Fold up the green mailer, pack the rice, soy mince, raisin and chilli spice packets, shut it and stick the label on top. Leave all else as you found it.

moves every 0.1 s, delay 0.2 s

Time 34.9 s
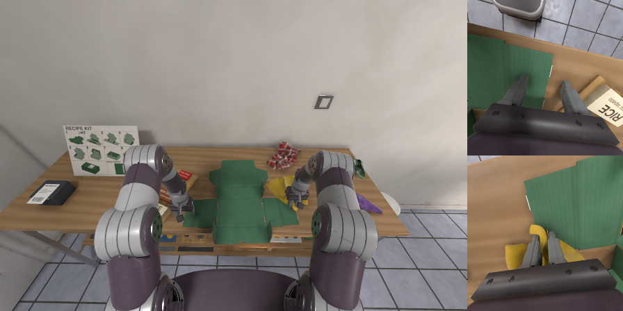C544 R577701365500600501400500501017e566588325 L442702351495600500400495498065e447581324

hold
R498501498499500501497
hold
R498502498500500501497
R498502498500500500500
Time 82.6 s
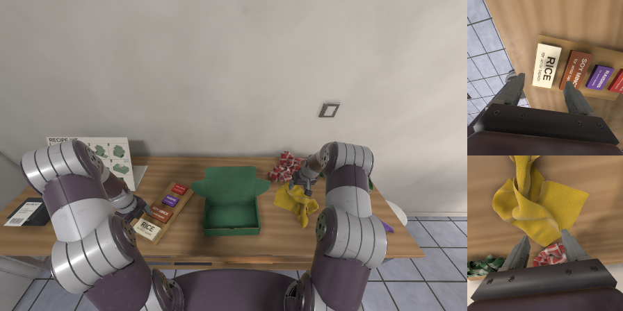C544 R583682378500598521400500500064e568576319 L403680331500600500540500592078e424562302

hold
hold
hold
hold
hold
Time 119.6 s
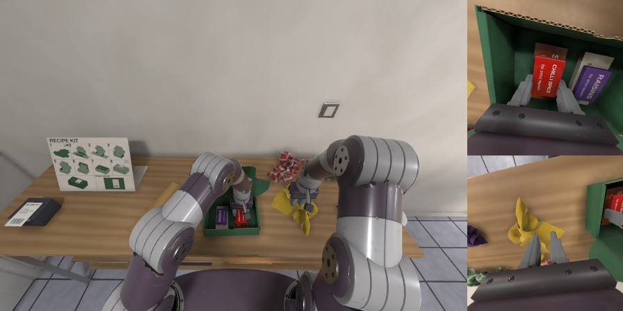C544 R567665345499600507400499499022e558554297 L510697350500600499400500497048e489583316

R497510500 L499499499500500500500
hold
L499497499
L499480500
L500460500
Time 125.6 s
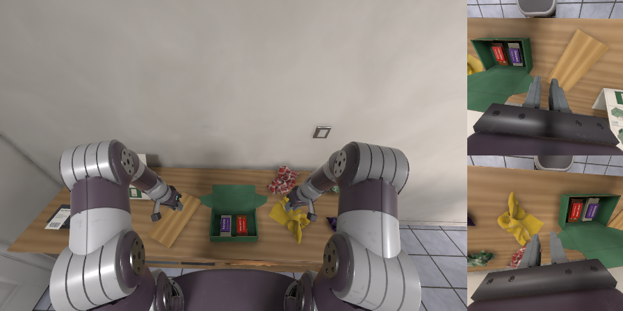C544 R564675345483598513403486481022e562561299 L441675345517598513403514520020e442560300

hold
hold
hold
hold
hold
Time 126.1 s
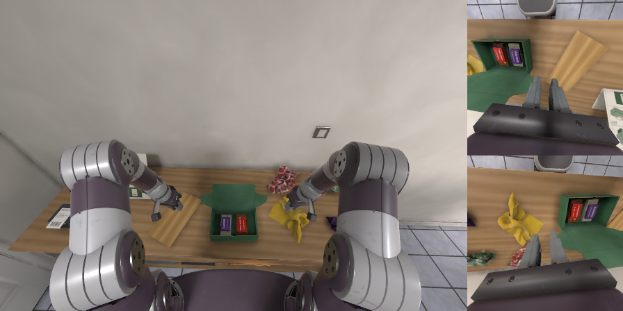C544 R564675346483598514403486481022e562561301 L441675346517598514403514520020e442561302

hold
R499516517500498500500 L500517517500501500500
R499534536501496500500 L501534535501503500500
R498542544501496500500 L502542543501504500500
R498541544501496501500 L502541543501504500500
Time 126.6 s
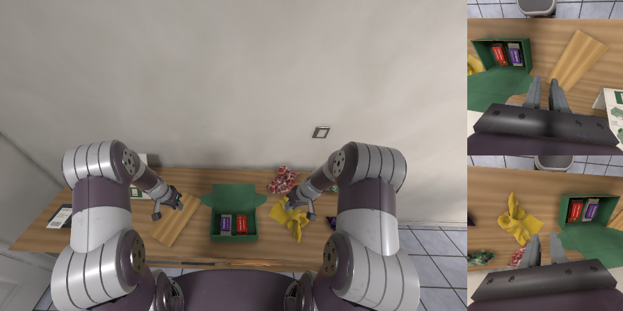C543 R564677350483598514403486480022e563564306 L441677349517597514403514520020e441563306

R496538541501495501500 L504538540501504499500
R493534537502495500500 L508533536502504499500
R485526531503495500500 L515524531503505499500
R478517525503495501500 L521516525503505499500
R478508513502497501500 L522508513
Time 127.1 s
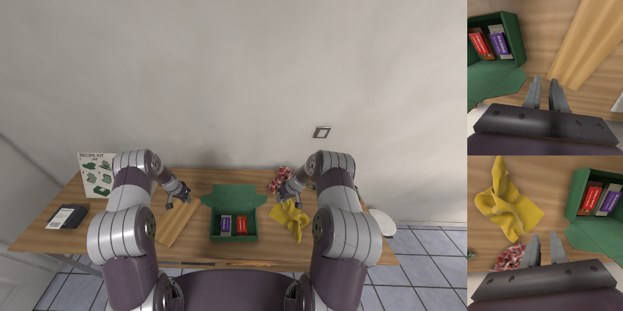C544 R562699371481597512405485471022e564587323 L443699370519597512405515528020e440586323

R482502502 L518502502
R488499495 L512499495
R494498492 L506498492
R496499491 L504498491
R497499489 L503499490500501500500
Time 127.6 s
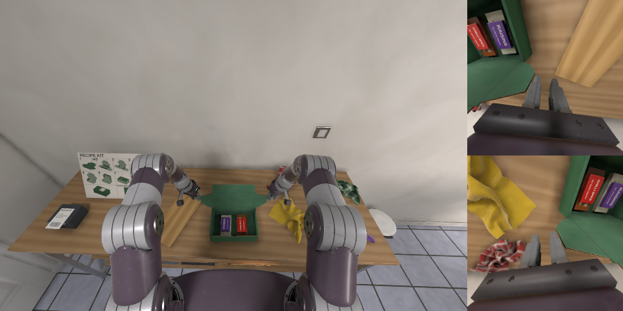C544 R552704377479597513407485467022e558593327 L452704376521597513407515532020e445592327

R496500487 L504500487
R494500485 L506500484
R490501481500499503500 L510501481500500498500
R487503478500499505500 L513503479499501495500
R484507480499499508500 L516507480499502492500
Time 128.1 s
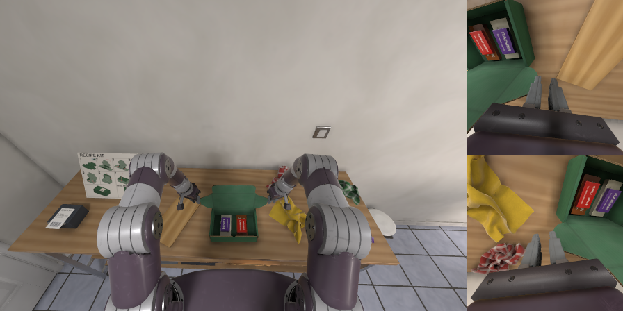C544 R550703372480597514407485467020e557590325 L454704371520597514407515533018e446590325

R482510484499497510517 L518510485500502489519
R482512496501494511500 L518511496502506489500
R484512505503490511533 L516511505503510490538
R488509511506486509500 L512509511505514491500
R492505514509482506515 L509505514509518493515
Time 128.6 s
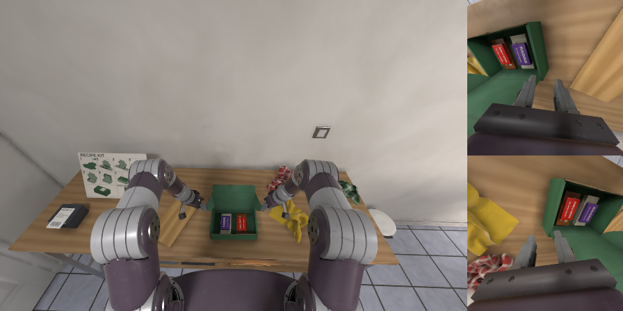C544 R543707365467594513411474463038e558594324 L461707364533593513411527536037e446594323

R493501513512477504500 L506501514513523496500
R494497512515473503508 L506496513516527497508
R494495510517471503500 L507495510517529498500
R493494508517471502504 L507494507517529499504
R491494505518472502500 L509494504518528498500
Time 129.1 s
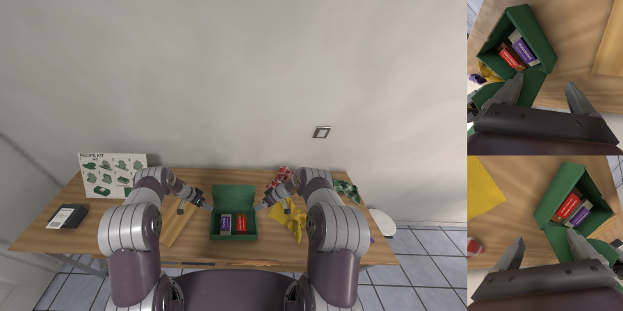C544 R538710372450586512437474427085e560604324 L467710371550586512437526573085e444603324

R489494501518472502500 L511493502519528498500
R488493496519472502500 L512493497519527499500
R487493493518474501483 L513493493518525499483
R489497492510485501500 L511497491510516499500
R491500493500495500474 L509500493501505500479
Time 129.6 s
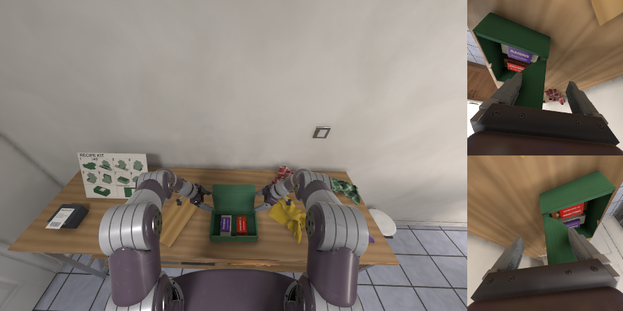C544 R532707374442581511487504401089e560607323 L472707373558581511486496599089e444606323

R493501498496500500500 L507502498496500500500
R494501502495501500490 L506501502495499500490
R495501503496500500500 L505501503496500500500
R497501504497500500487 L504501504497500500487
R499500504 L503501504497499500500
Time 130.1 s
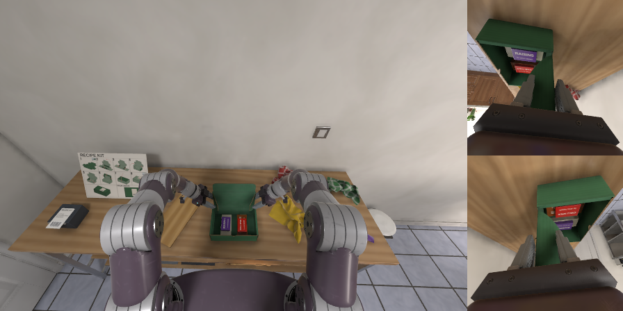C544 R528706372440580507501509400043e557608324 L476707371560580507500491600042e446607324

R499500505498501500490 L502501504498499500470
R499500504498501500490 L501500503498500500500
R500500503498500500490 L500500501498500500500
R500500501499500500490 L500501501
R500500499500500500495 L500501501500499500500
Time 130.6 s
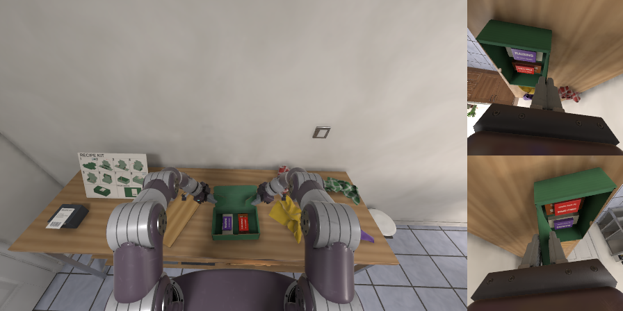C544 R527707375440580502501503400020e557611326 L477707374560580502500497600004e447610326

R500500499500501500495
hold
R500500499501500500500
hold
hold
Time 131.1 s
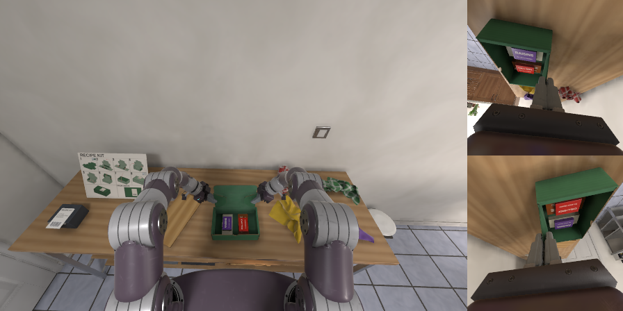C544 R527707375440580501501501400008e557612327 L477707374560580501501498600004e447610327

hold
R501500499501500500540
R504500500502500500540
R507499500504499500540
R506498495505499501540
R504498491505500501538
R504499489504500500500
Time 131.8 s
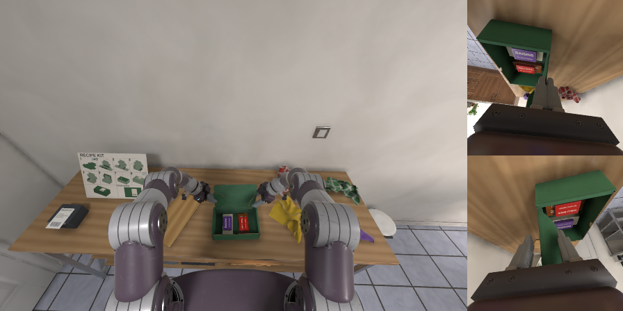C544 R529707375440580502502504400056e558611326 L477707374560580501500498600004e447610327

R509497491503500499500
R523485495503501495500
R533470499504503491497
R525453501504505488500 L502501498503499500500
R510441503503507486486 L503501497505499500500
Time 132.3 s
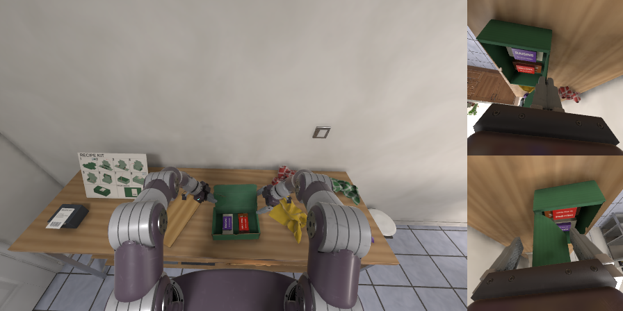C544 R535705371442581509501512401094e561605322 L477707374560580501500498600004e447610327

R492438509503508485500 L503501497505499501500
R478442516503509484493 L502501497505499501500
R465451524503509485500 L502501498506499500500
R456461528503508486500 L503501499505498500500
R448473528503507486500
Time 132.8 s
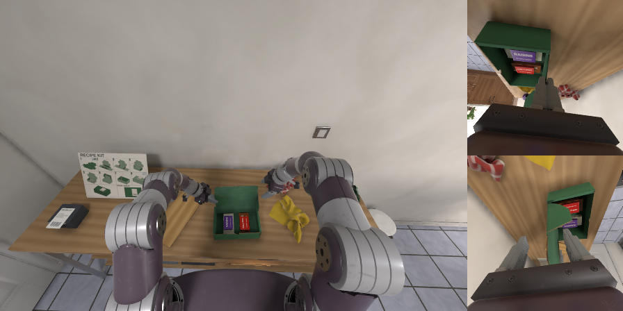C544 R537676375467592521491520402070e553578311 L479707374560580507500491600004e448609325

R444484524504507486500
R444498516504505488500 L501501499501500500500
R449509507502503491500
R465517494498502495500
R481521483494500498500
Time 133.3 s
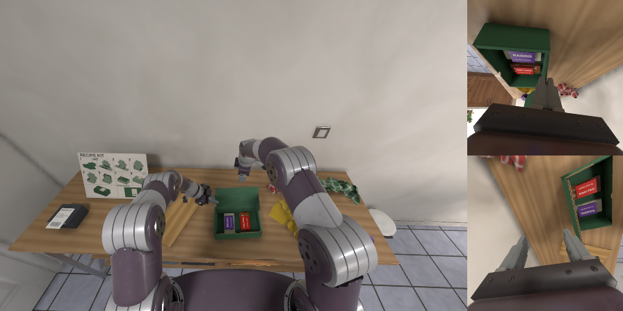C544 R510664388495596529485528405070e531575314 L479707373560579511499487599004e449608323

R491521473488496500500
R496519468484492499500
R498521470486490499500
R498526473489490499500
R499532478492493500500
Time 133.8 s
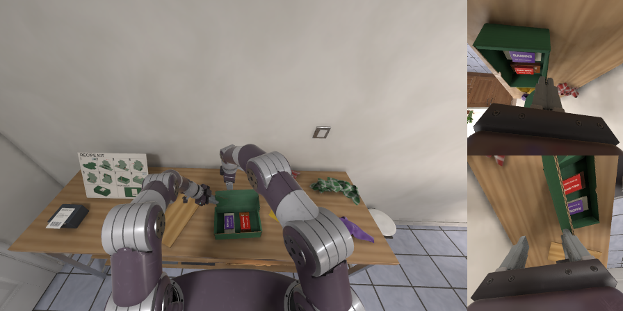C544 R498674379500599514490514401070e522582317 L480707373561579511499486599004e448608323

R500533485495496501500
R501532493497499501500
R502526497
R502505499
R502482500 L500500501500499501540
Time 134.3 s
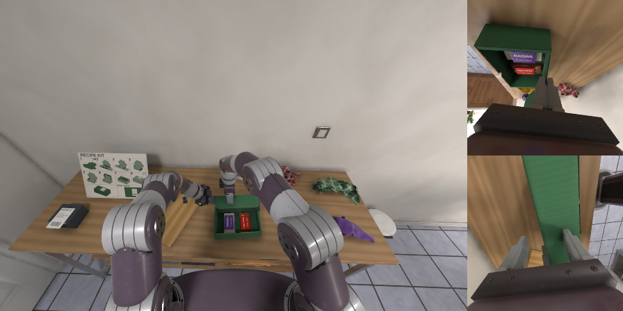C544 R497689370500600500502500400070e520590320 L480707373560579511500486599004e448608323

R501470505 L500500497502499501540
R501471510 L500501493504499501540
R501481507 L500500491505500500540
L499500489505500500540
L496500488504500500519
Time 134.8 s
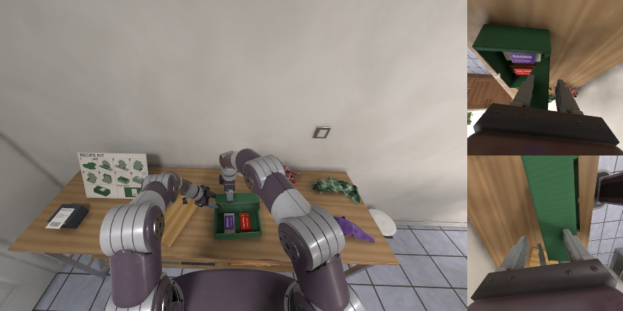C544 R497681372500600500502500400070e521586319 L479708372560579514498484599045e448607321

R501499499e500502501 L491501489502500502500e496495497
L480508489501498508500
L471516488499497515476
L480524487492497519500
L494526489488497519500
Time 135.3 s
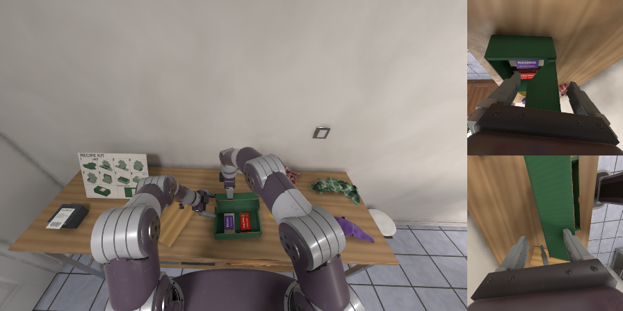C544 R497680373500600500502500400070e522586319 L474710367556581520498477597094e447605318

R501500500500500500500 L501517494492498512500
L502505498497499505500
L501499498
hold
hold
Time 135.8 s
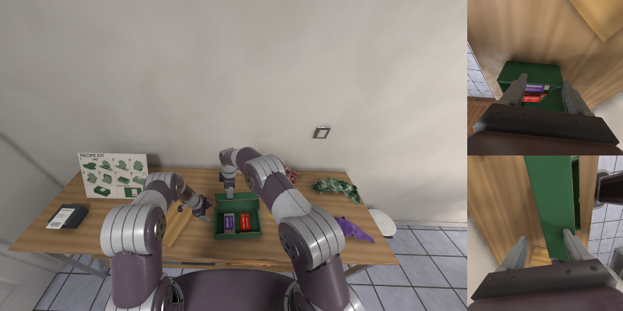C544 R497680373500600500502500400070e521587319 L469720362534593510498490599070e451606322

hold
hold
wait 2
R502499498
hold
hold
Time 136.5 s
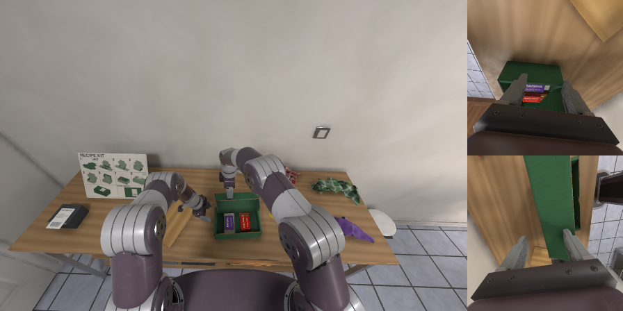C544 R497680373500600500502500400070e521587319 L469720362534593510498490599070e451605322

R501500499
hold
L502501499499500500500
R503499502500499500500 L510507497495498501500
R505498505500498500500 L517514496491496502500
R506497506500498500500 L514516497492497501500
R506499505500498500500 L506513498
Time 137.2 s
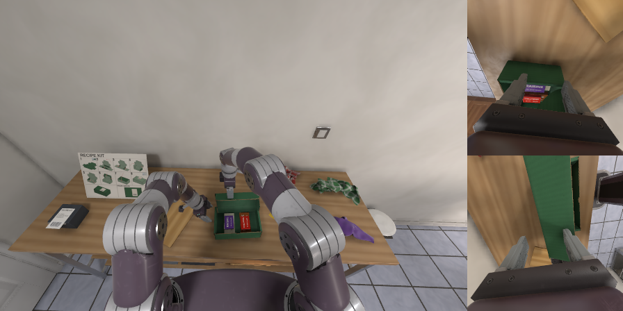C544 R497680373500600500502500400070e522587320 L470721362534594509498491600070e453607324

R503507496 L501506499
R501515487 L500504498
R501520485
R501522486
R501522487
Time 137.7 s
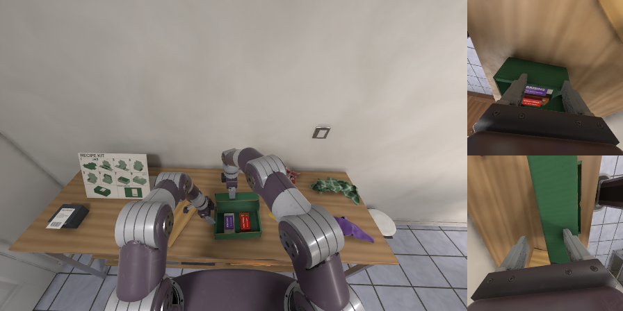C544 R499683373500600500505500400070e522588321 L474726362533594502495500600069e455611327

R501522487501499500495
R501522485
R501521483500500500489
R501521481501500500500
R501522481503500500500
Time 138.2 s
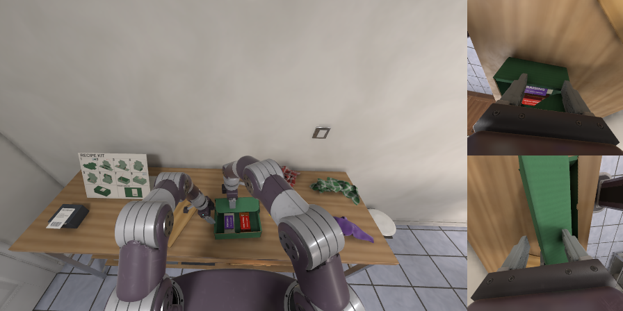C544 R499694367500600500505500400066e521591320 L474726362533594502495500600069e455611327

R501524483504500500500
R501525486505500500506
R501524489507500500500
R500523492509500501509
R500521495508499501500
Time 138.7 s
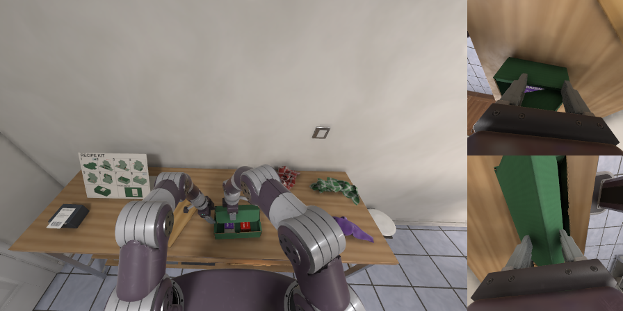C544 R500707356500600503505503400060e519594317 L474726363533594502495500600069e455611328

R500518497505500501504
R500517497
R501515495
R501510494
R501505494498500499511
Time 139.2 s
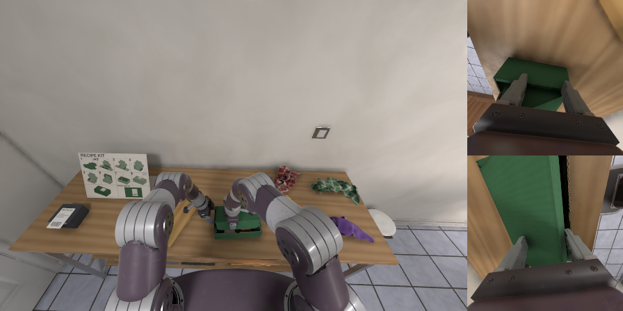C544 R500717353499599514504514401075e517600316 L474726363533594502495500600069e455611328

R501503494496499499500
R501502494497499500508
R501506493498500500500
R501510494
R501512494
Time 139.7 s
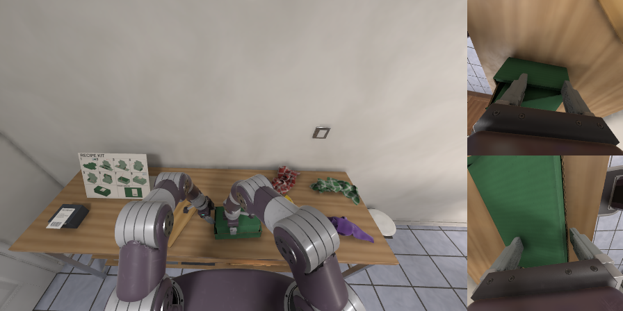C544 R500720350499599512505512401094e517602315 L474726362533594502495500600069e455611327

R501511495
R501511496
R501510498
R501506498
hold
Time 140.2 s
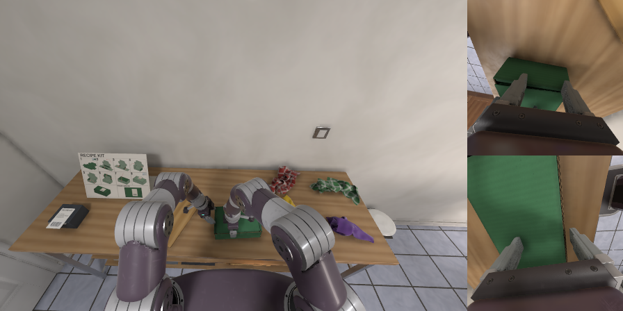C544 R500726349499599511505511401094e516607316 L474726362533594502495500600069e455611327

hold
R511481497498503500500 L486481497504501506500
R524462496498507500495 L470460496509501511500
R541463493499513501500 L453464501510500511500
R556477490498518501486 L439482504509500508497
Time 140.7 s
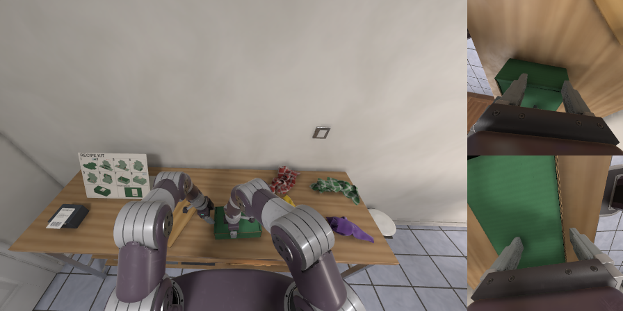C544 R501726348500599512504512401094e517604315 L473725362532595502495499600070e454607326

R562485491498521501500 L432492509509501506497
R563486493498521501486 L430495511509501506500
R564486493499521501500 L430496511509500506500
R564486492499521501487 L431495511509500506500
R564486491498521501500 L431493510509500506500
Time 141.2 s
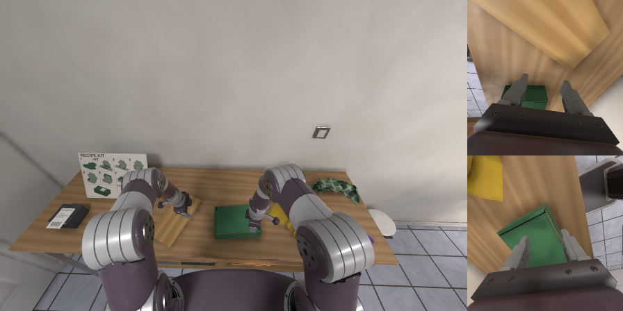C544 R530711345500600509471509405061e536589315 L440713365517596521497479598067e439598318

R565486491498521501486 L431493509509500506496
R565486491499520500500 L430494509509500506500e468513492
R560487492499519500486 L430494510509499507497
R538492494499512500500 L430494511510499506500
R515496497 L434494510509500506500
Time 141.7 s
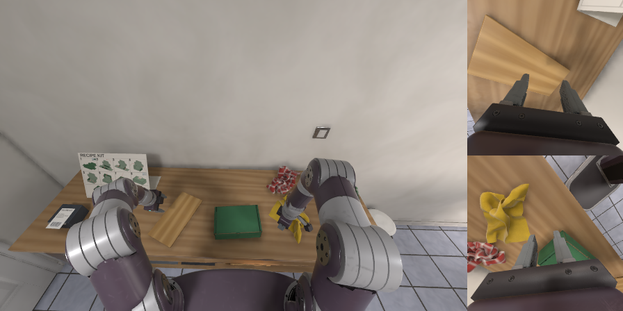C544 R564704341499600508437505422034e560582312 L402710371509593536500464593063e421604312

R503499499500501499500e501499502 L458496505506500504500e486518492
L484497501
hold
hold
hold
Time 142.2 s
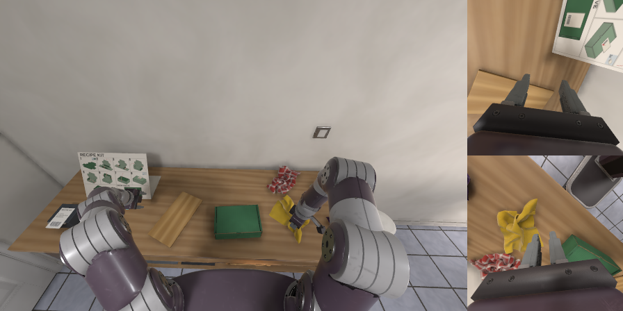C544 R574701340500600507429505429020e567580310 L378708375503588547503453588060e412612308

hold
R500499499 B499502500
B498508500
B495516499
B492524499
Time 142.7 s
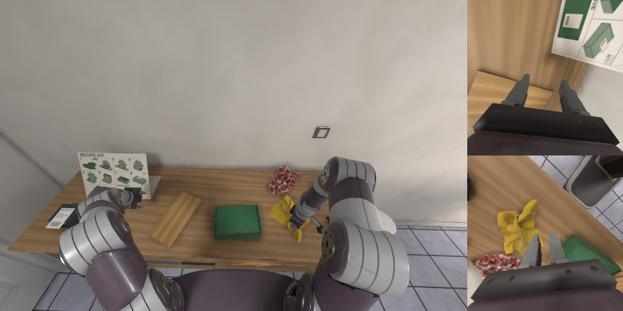C544 R574701339500600507429505429020e566580310 L377707375502588547503453588060e411612308

B490532499
B488539499
B486546499
B484552499
B482557498
